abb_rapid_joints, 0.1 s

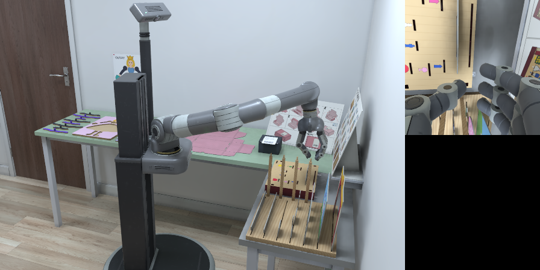R joints 43 70 93 78 -114 110 15, 732 -29 191, 16 -4 -99, 96 -24 17, 17, tips 0 -21 176, 30 19 178, 0 19 178, -30 19 178. Torso joints 646. Base. Camera 380 -1638 858, -9 93 -35, 100 9 0
MoveAbsJ [43.2,69.9,92.7,78.2,-113.7,109.9,14.6], vmax, fine, tool0;
g_MoveTo 17.1;
Set_thumb [0.0,-21.4,175.9];
Set_index [30.3,19.0,178.1];
Set_middle [0.0,18.9,178.1];
Set_ring [-30.3,18.9,178.1];
Set_torso [645.8];
Set_base [0.0,0.0,0.0];

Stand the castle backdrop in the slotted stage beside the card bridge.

MoveAbsJ [46.0,67.3,93.2,75.3,-112.3,111.4,8.5], vmax, fine, tool0;
Set_thumb [0.0,-21.5,175.9];
Set_index [30.3,19.1,178.1];
Set_middle [0.0,19.1,178.1];
Set_ring [-30.3,19.1,178.1];
